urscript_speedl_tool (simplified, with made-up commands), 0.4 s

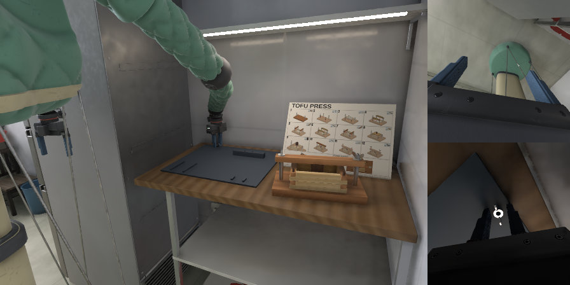R -3 444 1455, 0 100 1, 76 0 65, 30. L -623 301 989, 0 100 0, 96 0 -26, 110. Base. Camera 1265, -2 28 96, 100 5 0

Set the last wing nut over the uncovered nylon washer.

right: speedl(in_tool([-0.001, -0.002, 0.001, 0.00, 0.00, 0.00]), a=5)
right: rq_move(255)
left: speedl(in_tool([0.000, 0.001, 0.000, 0.00, 0.00, 0.00]), a=5)
left: rq_move(0)
set_base([0.000, 0.000, 0.000])
